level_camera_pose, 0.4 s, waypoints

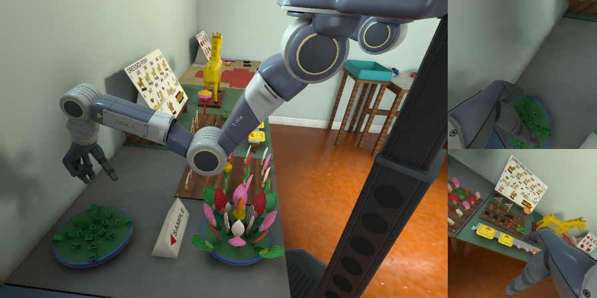R 385 276 1110, 0 100 0, -95 0 33, 96, tips 15 -12 123, 21 106 124, 4 106 125, -13 107 122, -28 104 102. L -322 459 556, 34 93 -15, 84 -37 -39, 96, tips 15 12 123, 23 -101 126, 6 -106 125, -10 -40 66, -22 -39 60. Base. Camera 604, 3 53 85, 100 -5 0
R596569527500600500405500533096t500500500i500500500m500500500r500500500l500500500 L420615389534593485584463461096t500500500i500500500m500500500r500500500l500500500 B500500500

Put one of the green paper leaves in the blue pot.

L405627364499597478573486433096i500496499
